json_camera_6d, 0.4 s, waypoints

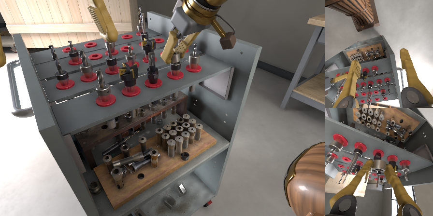R 28 -134 477, -34 44 83, -73 43 -53, 30. L -114 -74 211, 3 80 60, -82 36 -44, 100. Camera 654, -2 -79 -62
{"right": {"position": [0.028, -0.134, 0.477], "rotation": [0.587, 0.790, -0.177, -0.734, 0.428, -0.527], "gripper": 0.030}, "left": {"position": [-0.114, -0.074, 0.211], "rotation": [0.570, 0.478, -0.668, -0.821, 0.359, -0.443], "gripper": 0.100}}

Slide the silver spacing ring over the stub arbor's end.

{"right": {"position": [-0.028, -0.174, 0.522], "rotation": [0.567, 0.814, -0.127, -0.732, 0.427, -0.530], "gripper": 0.000}, "left": {"position": [-0.114, -0.074, 0.212], "rotation": [0.570, 0.479, -0.668, -0.821, 0.360, -0.443], "gripper": 0.100}}
